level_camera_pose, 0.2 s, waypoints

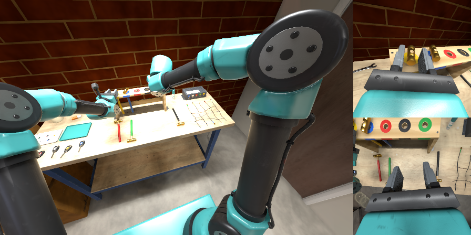R -118 328 595, -30 75 59, 89 0 45, 48. L -410 405 660, 3 -1 100, 100 0 -3, 34. Camera 626, 0 69 73, 100 0 0
R470582399470575559589500545048 L398601415503499600600500497034

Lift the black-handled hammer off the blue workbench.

R471582399470575558589500546048 L397600411503499600600499497034
